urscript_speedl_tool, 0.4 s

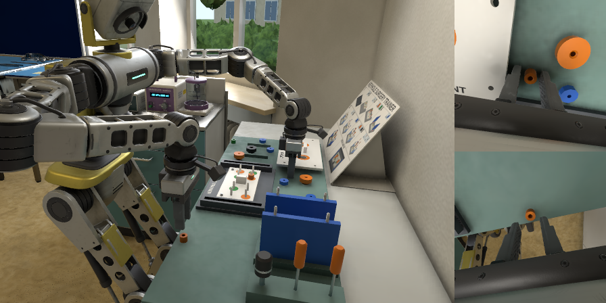R -88 424 625, 0 100 0, -20 0 -98, 30. L 216 470 966, 0 100 0, -21 0 -98, 29. Base. Camera 496, 1 39 92, 100 -2 0

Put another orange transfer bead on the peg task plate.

speedl(in_tool([0.000, 0.000, 0.000, 0.00, 0.00, 0.00]), a=5) # right
rq_move(185) # right
speedl(in_tool([-0.005, 0.002, -0.022, 0.00, 0.00, 0.00]), a=5) # left
rq_move(255) # left
set_base([0.000, 0.000, 0.000])
